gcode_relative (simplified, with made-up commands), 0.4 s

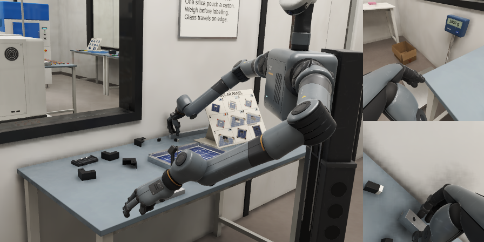R 453 -709 32, -17 -12 -98, 58 -81 0, 25, tips 17 26 124, 25 66 125, 6 68 125, -13 40 67. L 585 277 77, 14 -56 -82, -90 -42 14, 96, tips 17 13 122, 29 -104 124, 6 -107 125, -13 -40 67. Base. Camera 550 1368 620, -6 -97 -24, -100 5 4

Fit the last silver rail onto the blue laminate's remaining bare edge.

T1 G91 G1 X-0.6 Y-0.1 Z-2.2 A0.0 B0.0 C0.0 S12.4
T1 M100 (thumb) 0.0 1.6 -0.9
T1 M100 (index) -0.5 -5.7 0.1
T1 M100 (middle) 0.0 -6.2 0.1
